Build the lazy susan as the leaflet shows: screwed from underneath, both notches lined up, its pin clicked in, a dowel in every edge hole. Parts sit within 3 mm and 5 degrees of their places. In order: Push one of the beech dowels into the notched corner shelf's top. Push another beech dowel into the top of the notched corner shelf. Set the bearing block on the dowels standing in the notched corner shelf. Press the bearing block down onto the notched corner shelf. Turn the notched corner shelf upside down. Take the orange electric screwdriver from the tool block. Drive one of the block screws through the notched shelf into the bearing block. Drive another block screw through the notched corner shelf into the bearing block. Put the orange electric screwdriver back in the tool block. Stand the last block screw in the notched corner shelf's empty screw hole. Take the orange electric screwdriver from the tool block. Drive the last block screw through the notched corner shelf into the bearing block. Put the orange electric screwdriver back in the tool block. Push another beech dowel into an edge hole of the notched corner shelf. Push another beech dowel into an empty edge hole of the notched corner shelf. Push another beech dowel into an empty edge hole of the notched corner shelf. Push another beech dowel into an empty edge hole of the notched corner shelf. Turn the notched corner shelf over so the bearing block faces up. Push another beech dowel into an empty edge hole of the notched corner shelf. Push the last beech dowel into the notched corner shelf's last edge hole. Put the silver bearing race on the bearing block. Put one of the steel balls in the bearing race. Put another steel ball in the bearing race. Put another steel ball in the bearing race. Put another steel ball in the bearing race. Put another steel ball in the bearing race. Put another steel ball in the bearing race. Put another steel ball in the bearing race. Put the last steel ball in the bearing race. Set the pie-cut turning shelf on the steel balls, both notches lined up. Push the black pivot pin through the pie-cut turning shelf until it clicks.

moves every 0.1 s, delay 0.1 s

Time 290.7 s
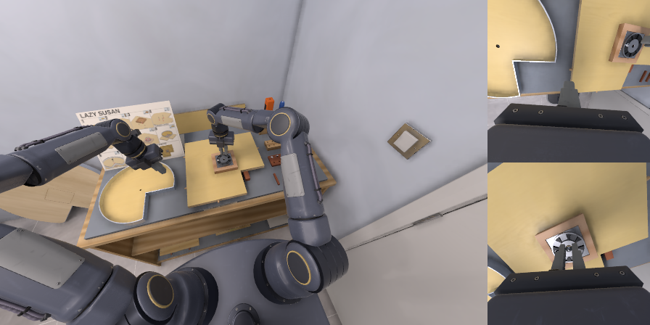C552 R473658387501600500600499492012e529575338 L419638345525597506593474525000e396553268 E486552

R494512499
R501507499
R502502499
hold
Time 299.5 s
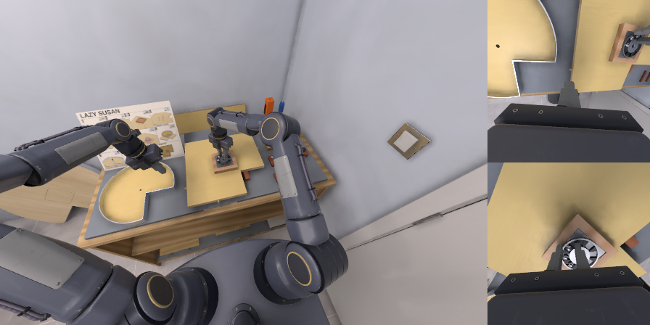C552 R473663390500600500586500450023e526578339 L419638345525596506593474525000e396553268 E486552

R518485499500495500500
R537485501500490500500
R555489502500485500500e542486498
R565495503500483500500e549488497
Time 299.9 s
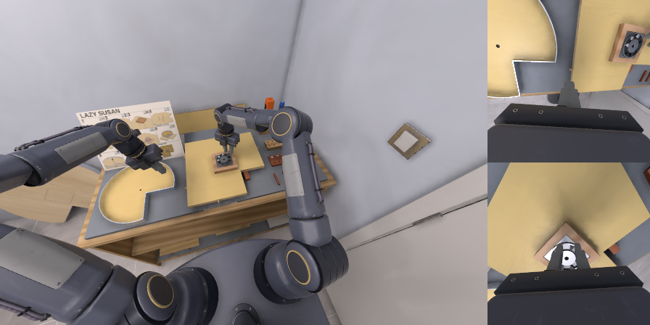C552 R484658391500600500591500460023e533573338 L419638345526596506593474525000e396553268 E486552

R567498503500482500500e547491494
R568499502500482500500e545493492
R570499502500481500500e544495490
R568499503500481500500e540497490
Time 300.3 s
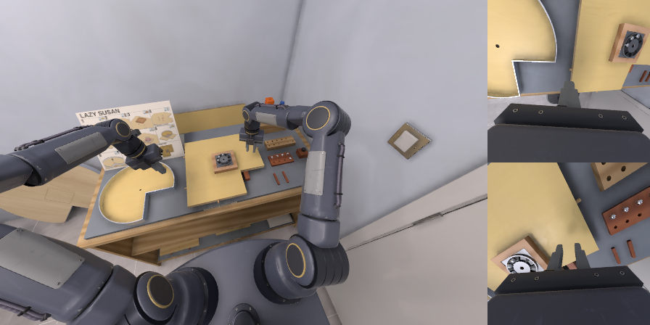C552 R513658392500600500599500485023e554568335 L419638345525596506593474525000e396553268 E486552

R568500503500481499500e538500490
R567500502500482499500
R567501502499482500500
R562512503500482500500
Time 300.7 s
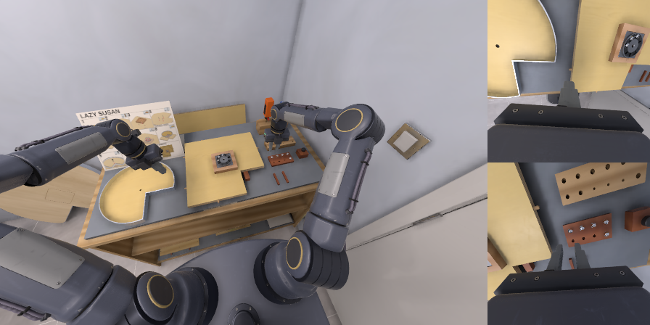C552 R542658394500600500599500513023e571567330 L418638345525597506593474525000e396553268 E486552

R555526502500484500500
R541533501500488500500
R526533500500492500500
R512528500500496499500
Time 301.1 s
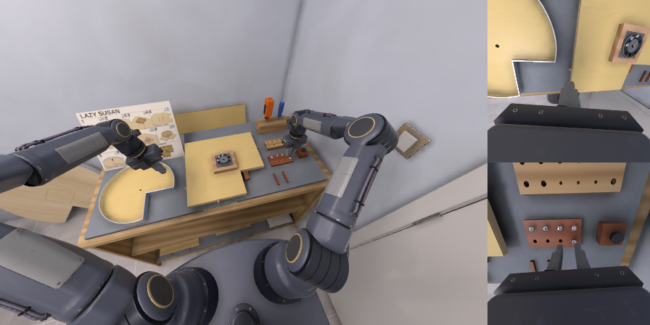C552 R563669395499600499594501534023e582573328 L418638345525597506593474525000e396553268 E486552

R504521500
R500511499
R500503499501500500500
hold
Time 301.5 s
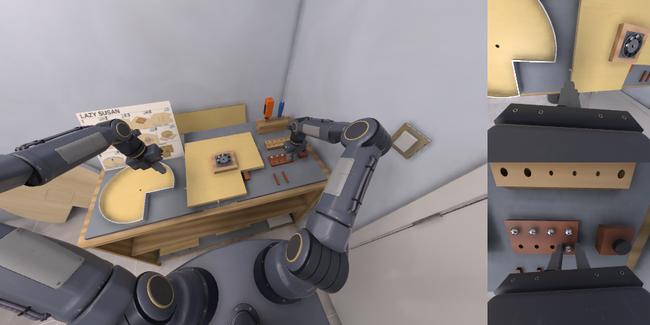C552 R565677395500600499593500536023e583578331 L418638345525597506593474525000e396553268 E486552

hold
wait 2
R499499498
hold
R499499499
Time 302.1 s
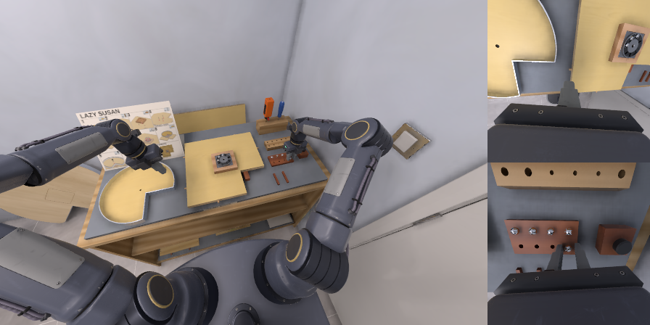C552 R565677395500600500593500536023e583578330 L418638345525597506593474525000e396553268 E486552

hold
hold
R500499499500500500477
hold
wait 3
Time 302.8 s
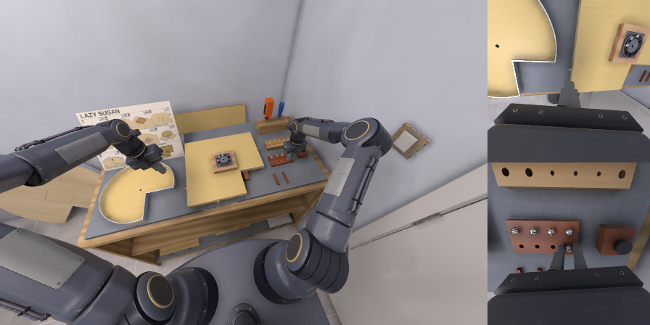C552 R565677395500600500593500536013e583578330 L418638345525597506593474525000e396553268 E486552

hold
R499498499
R496488498e501497497
R492474498500499500500
R484462496500498500500
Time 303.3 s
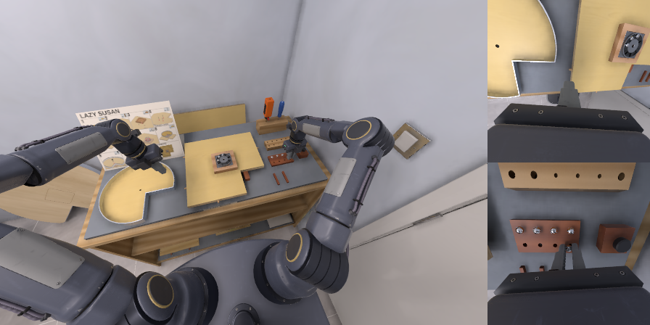C552 R564674395500600500593500536012e583577330 L418638345525597506593474525000e396553268 E486552

R472454494500497500500
R458462491500497500500
R448475489500496500500
R441488488500496500500
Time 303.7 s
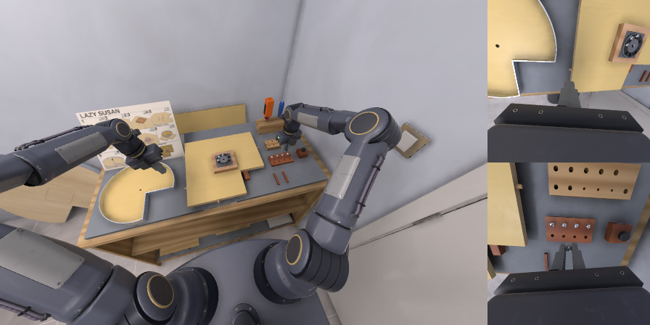C552 R550657392500600500592500540012e578567326 L418638345525597506593474525000e396553268 E486552

R439496487500496500500e477499510
R437499486500496500500
R438499487500496500500
R439499487500496501500
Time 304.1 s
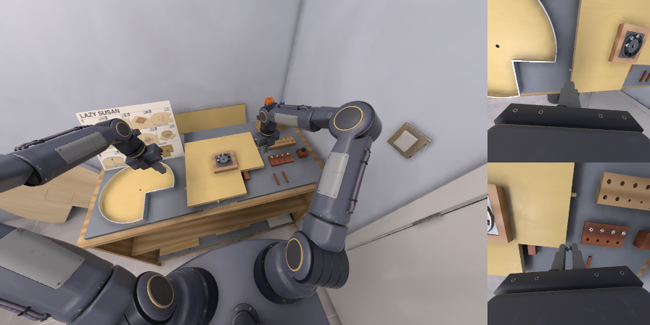C552 R523655387501600500589499546012e568565329 L418638345525597506593474525000e396553268 E486552

R440500487500495501500
R439499487500495500500
R437500487500496500500e462511513
R439502488500496501500
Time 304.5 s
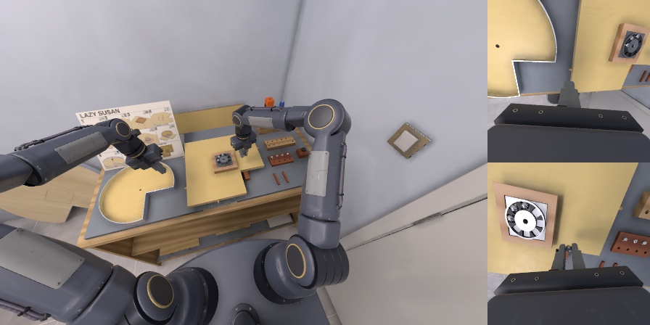C552 R496655382501600500586500552012e553566334 L419638345525597506593474525000e396553268 E486552

R443505488500496501500
R452508489500497500500
R464512492501498500500
R480514495
